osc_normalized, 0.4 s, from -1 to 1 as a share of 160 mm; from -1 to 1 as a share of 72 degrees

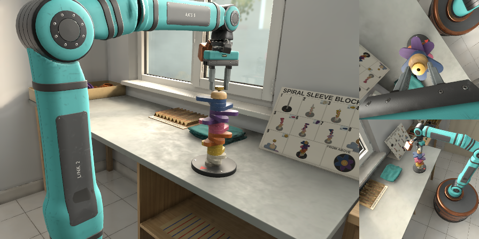R 579 16 307, 0 -1 -100, -90 44 0, 42. Base. Camera -186 -596 467, 66 70 -28, 73 -68 3

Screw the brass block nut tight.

[0.000, -0.001, 0.002, 0.000, -0.004, 0.650, 0.23, 0.000, 0.000, 0.000]
